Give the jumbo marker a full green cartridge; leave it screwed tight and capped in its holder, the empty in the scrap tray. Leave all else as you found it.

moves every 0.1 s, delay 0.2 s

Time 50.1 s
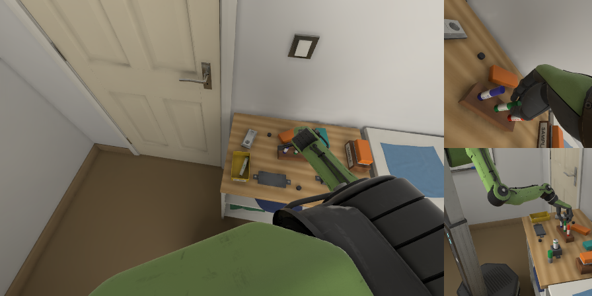C560 R587676358534594495515500599009t515533625i524556626m507558625r490540566e590614268

R500499500500501500500t501513496i499496498m499496498
R500493500500504500500i499494498m499494498r500500497
R499484501500506500500r500500497
R499475501500507499500t501510497
R497468501500506497500r500500497
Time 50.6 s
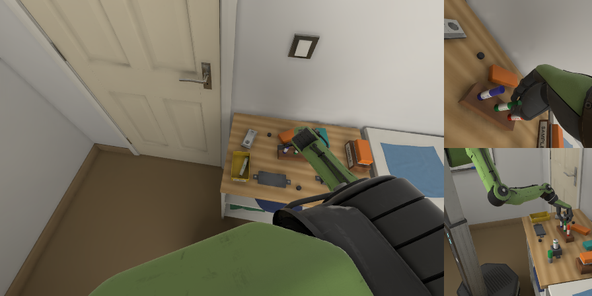C560 R587675358534594494519500598007t515536624i524557625m506559625r490540562e590614268

R490459502500500495500
R482454503499494494500r500501497
R478462504498492495500
R477474505498494498500
R477480505498495500500r500501499
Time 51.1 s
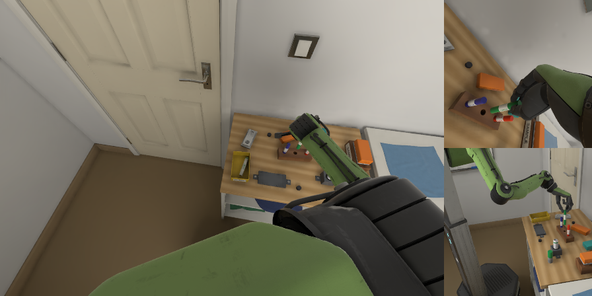C560 R582655359540591493519499598006t515536624i524556625m506559625r490541558e592612273

R478481505498496500500
R476484504498496501500
R474486505498495502500r499501499
R473487505498495502500
R472487506498495503500
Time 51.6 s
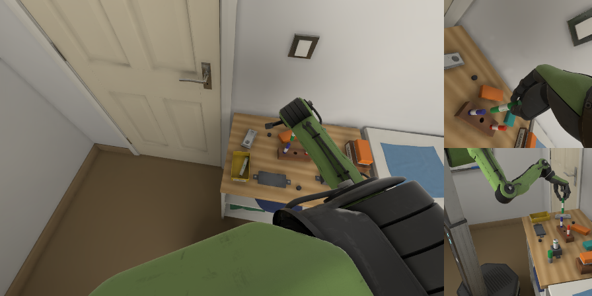C560 R570645362541591494510502599006t515536624i524556625m506559625r490542557e583616279

R472490506498494503500
R472492506498493503500
R471493505498493503500
R471492505498493503500
R471494506498492503500
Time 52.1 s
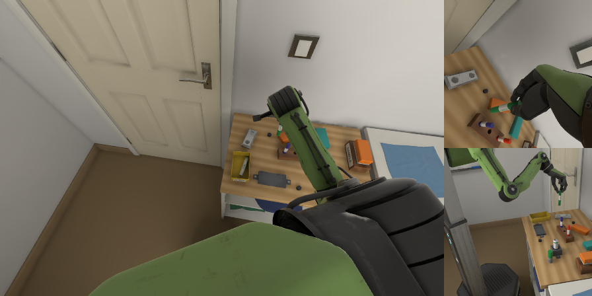C560 R555639365537593495499506600006t515536624i524556625m506559625r489543556e571620285

R471496506498491503500
R471497505499491503500
R470497505499491503500t500510497m500494497
R461498507499487504500
R452499508500484504500
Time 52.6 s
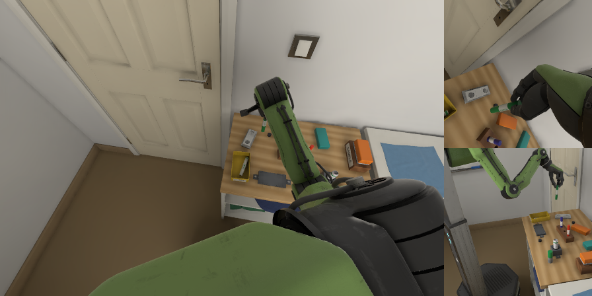C560 R540637368533595497483509598006t515536624i524556625m506559625r489543556e558623289

R448502509501482504500
R449505509502481503500
R451508508503481502500
R454512507504482501500
R458518506505483500500
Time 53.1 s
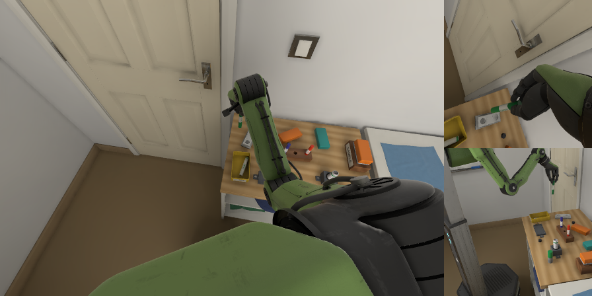C560 R515638373527596507454506588006t515536624i524555625m506559625r489543556e538624290

R464523504505484499500
R475524502505488499500
R487520500504492499500
R495512499503496499500
hold
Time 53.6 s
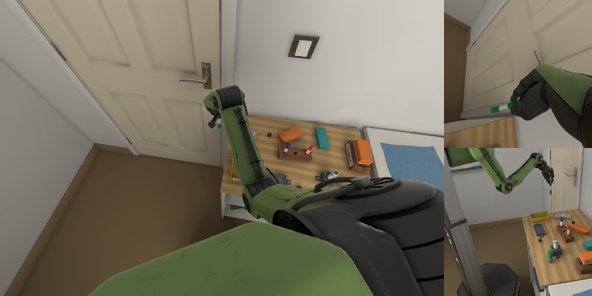C560 R498648377524594522432501573006t515536624i524555625m506559625r489543556e528625286

hold
hold
B500500498
R500500500 B500500491
B500500480
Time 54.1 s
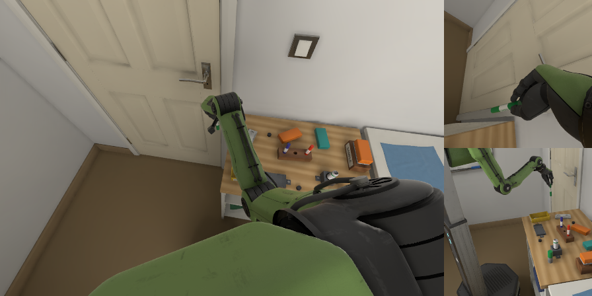C560 R497650377524594524430500571006t515536624i524555625m506559625r489543556e528626285

R501500500 B500500468
B500500458
B500500450
R501500500 B500500442
B500500435
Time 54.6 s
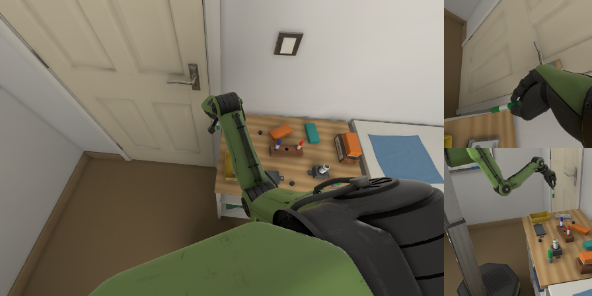C560 R497650377524594524430500571006t515536624i524555625m506559625r489543556e529626284

B500500429
Rt499510496 B500500424
B500500421
B500500419
B500500418
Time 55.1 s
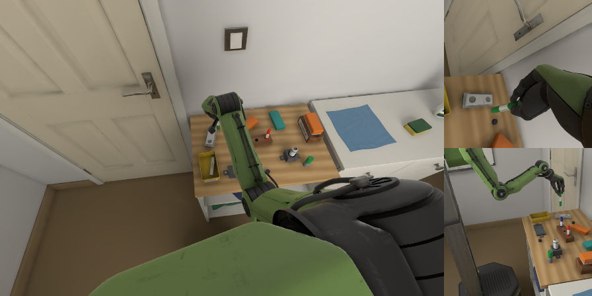C560 R497650377524594524430500571006t515536624i524555625m506559625r489543556e530626284

R501499500 B500500418
B500500420
B500500425
B500500430
R499500500 B500500436
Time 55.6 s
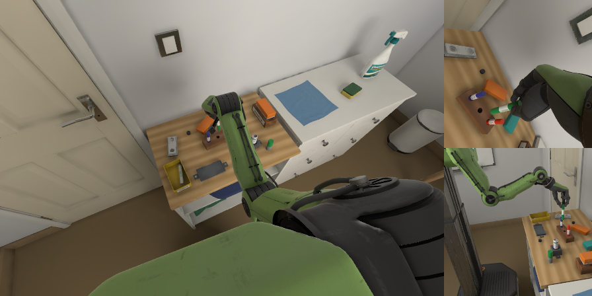C560 R497650377525594524430500572006t514536624i524555625m506559625r489543556e530626284

B500500443
B500500452
B500500461
R499500500 B500500471
B500500481
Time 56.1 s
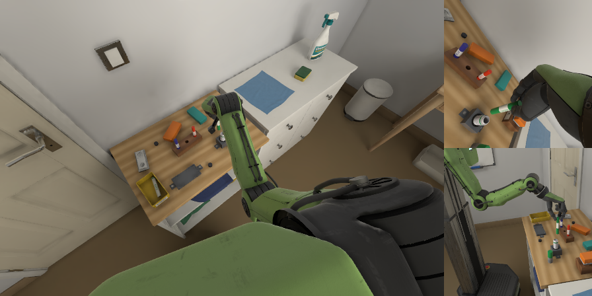C560 R497650377524594524430500571006t514536624i524555625m506559625r489543556e529626285

hold
R499500500
hold
hold
hold
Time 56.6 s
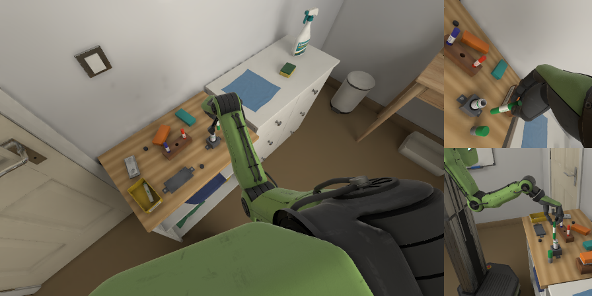C560 R497650377524594524430500571006t514536624i524555625m506559625r489543556e528626285

R497504498500501502500t501510497
R494507497501502503500
R494509496501502504500
R494508496501502504500
R495507497501501503500
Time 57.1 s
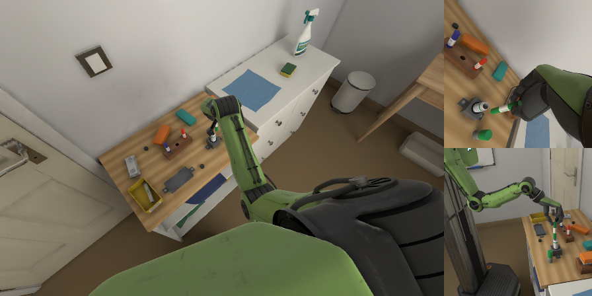C560 R495652376521595525431496573006t515535624i524555625m506559625r489543556e527626283

R495506498501501503500
R496505498501501503500
R497504497
R498503498500501501500
hold
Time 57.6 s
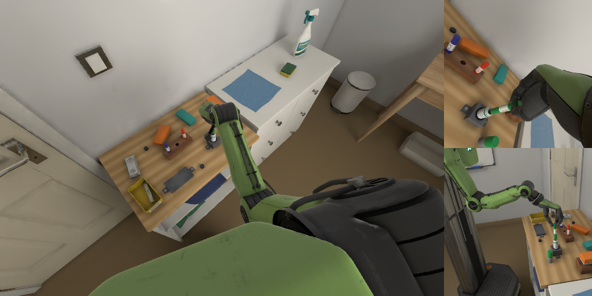C560 R492656375517595526433492574006t515535624i524555625m506559625r489543556e527627280

R500500500500500500500
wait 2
R500501501499500500500
R500503503499501500500
R501503504499501500500
R501503503
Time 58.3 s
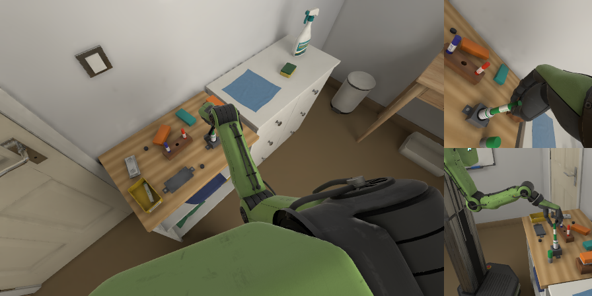C560 R492656375517595525434492575006t515535624i524555625m506559625r489543556e527627280

R500503501
R499503499
hold
R500501499
hold
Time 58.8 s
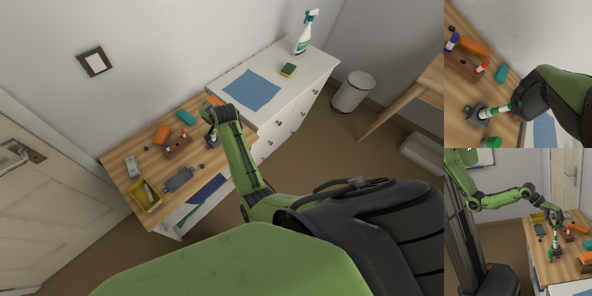C560 R492658376517596524434493575006t515535624i524555625m506559625r489543556e527627281

hold
R500506500
R499512500
R499518500
R499521501
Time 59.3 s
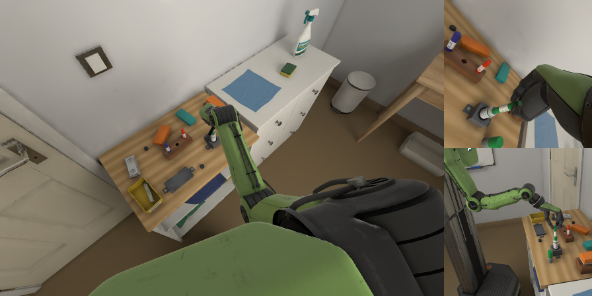C560 R492661376517596524434493575006t515535624i524555625m506559625r489543556e527627280

R499521501
R500518500
R500516500
R499515500499500500500t501507499i499496499m500495498
R499513501t500503499i500499499m500498499
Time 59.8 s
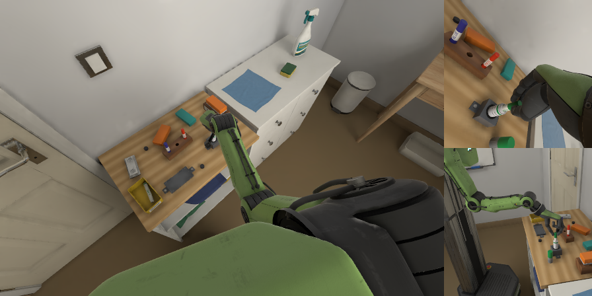C560 R492671376517596524434493575006t515535624i524555625m506559625r489543556e527627280

R499510500t500499500i500501500m500501500
R500506500t500498499i500503500m500502500
Rt500497499i500504500m500504500
Rt500496500i500505500m500505500
Rt500492500i500511500m500508500r500498504
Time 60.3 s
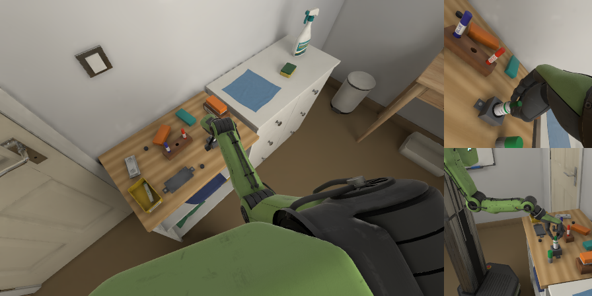C560 R492675376517596523435494575011t514533624i524557625m506561625r489543556e527627280

Rt500493501r501497506
Ri500507500r501498508
R500498500m501502500
R501493500500501501500t501499500r500500504
R504487501499502501500t501497500i500504500m500504500
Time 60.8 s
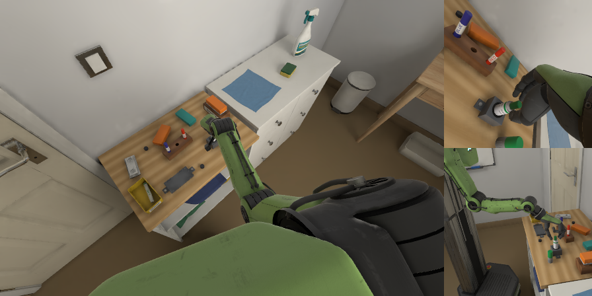C560 R492675376517596523435494575029t514524624i524569625m506569625r490540564e527627280

R511484502494508502500t501494500i500507500m500506500
R518482505490514504500
R523487506488518505500
R524494506487520505500
R524501505487521504500
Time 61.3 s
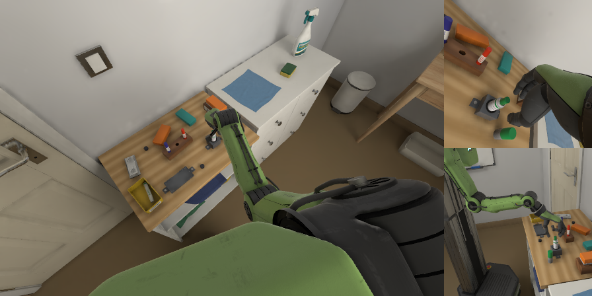C560 R499668377515599509449500586041t515519624i524575625m506575625r490540566e531626285

R523505505489521504500
R522511505490522504500
R519515504490521504500
R513517503492516503500
R507515502495511502500
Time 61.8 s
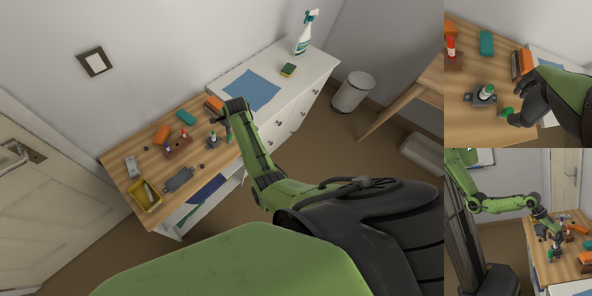C560 R509672378505599484485517598042t515519624i524576625m506575625r490540566e536623293

R503509501
hold
hold
hold
R500500500500500500500
R500505500
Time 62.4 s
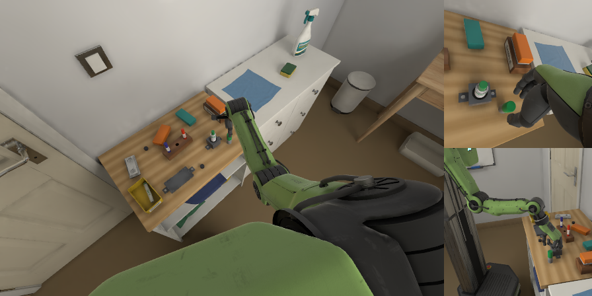C560 R511676379501598479495521598042t515519624i524576625m506575625r490540566e536622295

R500512499500499500500
R500519499
R500524499500498500500
R499523500
R499519500
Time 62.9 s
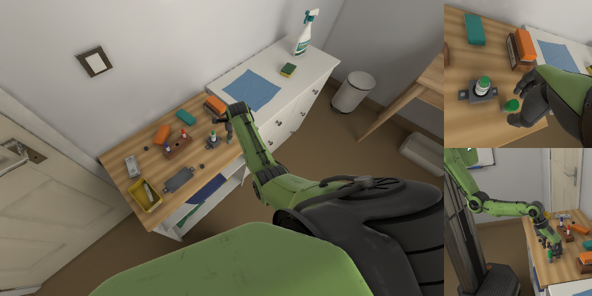C560 R511683378502598479493521598042t515519624i524576625m506575625r490540566e535622295

R500513500t500506500i500496500m500496500
R500508500
R500504500i500496500m500496500
R500502500t500504500i500496500m500496500
R500502500t500504500i500496500m500496500
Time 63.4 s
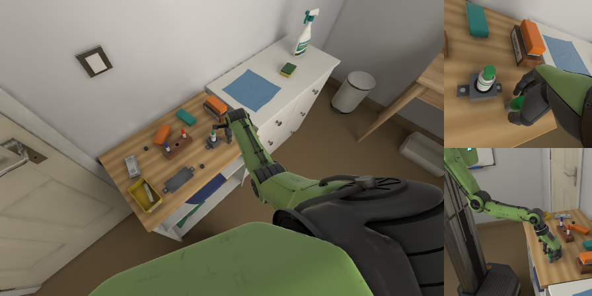C560 R511690378501598479492521597033t515524624i524572625m506571625r490540566e534621296

R500502500i500496500m500496500
Rt499504500i500496500m500496500
R500500500t499504500i500496500m500496500
Rt500504500i500496500m500496500
Rt500499500i500496500m500501500
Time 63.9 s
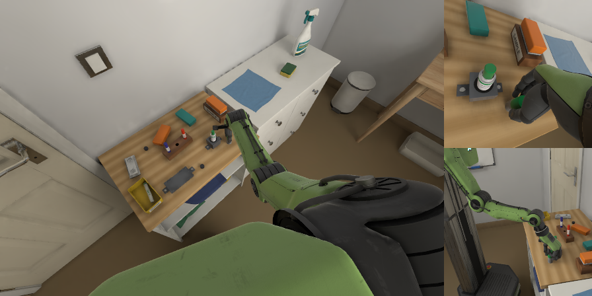C560 R511691378501598479492521597022t515529625i524566625m506566625r490540566e534621296

Ri500496500m500501500
Rt500506499i499500500m500497499
Rt501513497i499499499m500494498r500501498
R500497500t501511498m500496499r500500497
R500490500t501508498i499497499m500496499r500500497
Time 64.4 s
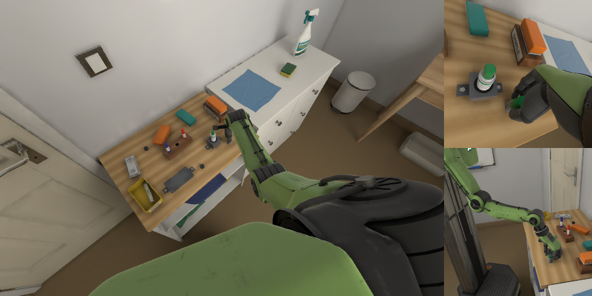C560 R511691378501598479492521598020t515530625i524564625m506565625r490540565e534621296

R498480499501499500500t500508498i499495499m500495498r500500497
R496468499501498499500t500509498m500494498r500500497
R491459498500496499500r500500497
R482453498500494500500t500510497m500493498r500501497
R474455497500492501500t501512496i499494498m499493497r500501497
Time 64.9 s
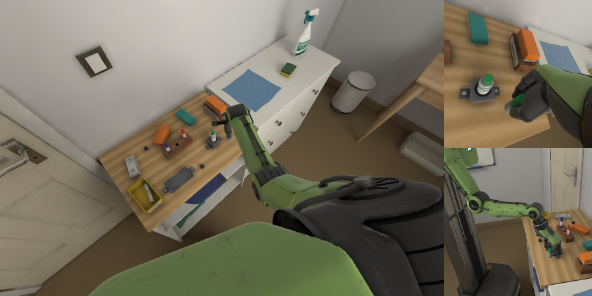C560 R509678378503598480489520597018t515531625i523564625m507565625r490540560e535622294

R468464497500490501500t501513496m499492497
R468476496500489502500r500501498
R472488496501490501500
R481496497501492501500r500501499
R490500499
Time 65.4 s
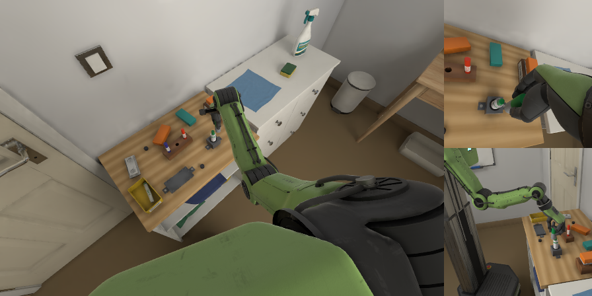C560 R495661377504598482472518594017t515532624i523564625m506564625r490542557e527621295

hold
hold
hold
R500501497504499502500
R500503496509499503500
R500505496509499503500t500512496r500501499
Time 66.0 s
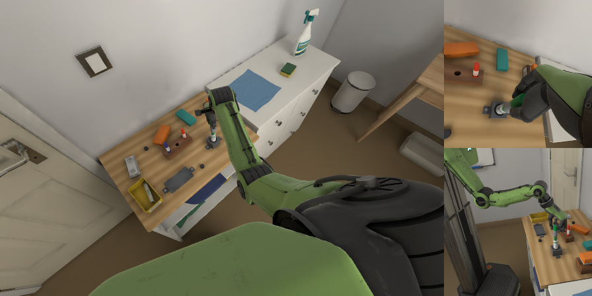C560 R493661376504598483469517594017t515532624i523564625m506564625r490542556e525621294

R500506497506499502500
R500509499503499501500
R500510501
R500509501
R500507500500500500500
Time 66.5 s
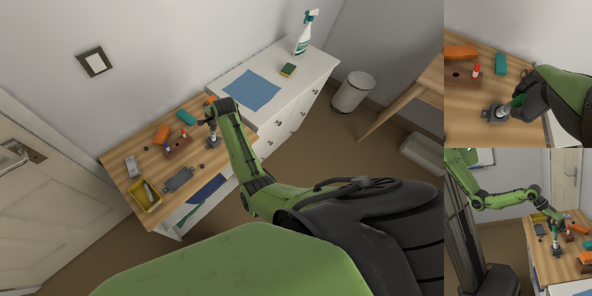C560 R492665376501600495467505594017t515532624i523563625m506564625r490543555e527624288

R500506500
R500505500
R499504499
R499503499
R500503499t499512497
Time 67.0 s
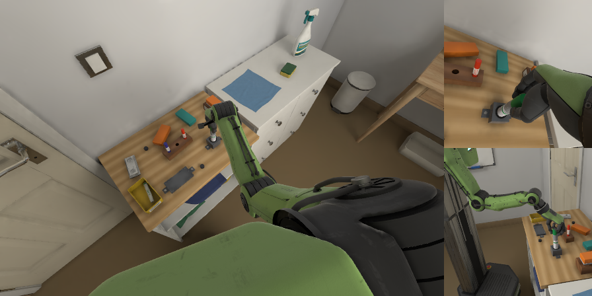C560 R492668376501600495467505594017t515532624i523563625m506564625r490543555e527624288

hold
R502502500
R502502501
R501502502
hold
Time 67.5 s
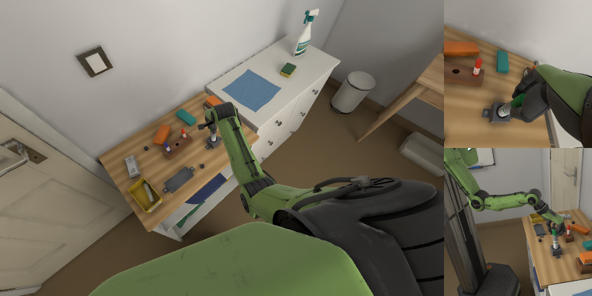C560 R493669376501600495467505594017t514531624i523563625m506564625r490543555e528625288

R499502501
R498502500
hold
R499500499
hold
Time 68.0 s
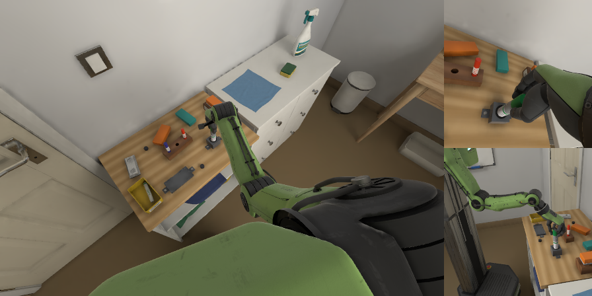C560 R492669376501600495467505594017t514531624i523563625m506564625r490543555e527624288

R500501499
hold
R501501500
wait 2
R501501500498507503500
R502501500495514507500t501514496m500492497
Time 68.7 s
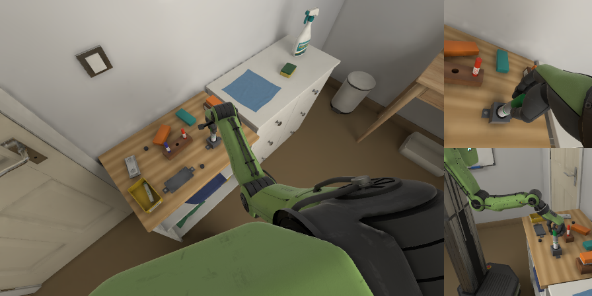C560 R492669376501600495467505594017t514531624i523563625m506564625r490543555e527624288

R502501501492522511500
R503502501490527513500t501510497i500496499m500493497
R502501501492521509500t500503499i500499500m500497499
R501501501493510503500t500499500i500501500m500500501
R500501502490499496500t500498500i499502500m500502501
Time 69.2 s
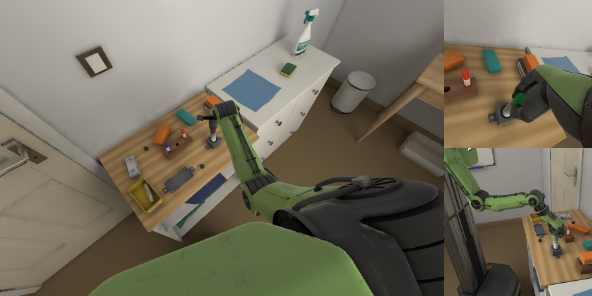C560 R493669376481597486500514599019t514531624i524563625m506565625r490543555e528624290

R498501503487491491500t500497500i499503500m500503500
R496500504485478486500t500496500i500504500m500504500
R495500504484466484500t500488500i500513500m500511499r500498504
R494500503485460486500t501488500i500514500r500497506
R495500501487459489500t501489500i500508500r500498508
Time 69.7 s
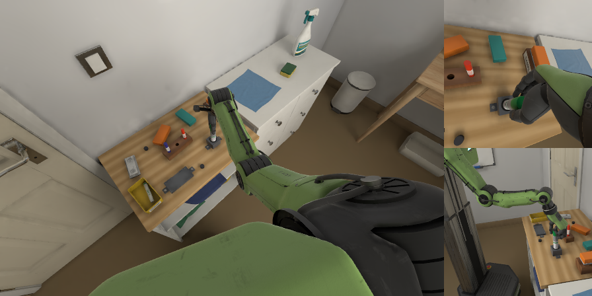C560 R492670376506592462479539590032t514524625i523570625m506571626r490543556e522613305

R497500500490466493500t501496500m501502500
R498499499493475496500t501508500i500496500m501496500r500500505
Rt500508500i500495500
R500500499499499500500m500496500
R501500500500505500500t500500499i500496500m500496500
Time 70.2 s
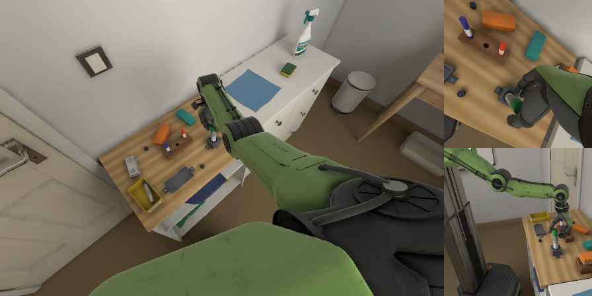C560 R492669377538583459444556561040t515520625i523576625m507575625r490541566e515598318

R501500500500505500500i500496500m500496500
R501500500500505500500t500499500i500496500m500496500
R501500500500506500500t500499500i500496500m500501500
R502500500500513500500i500496500
R502500500500521500500i500496500
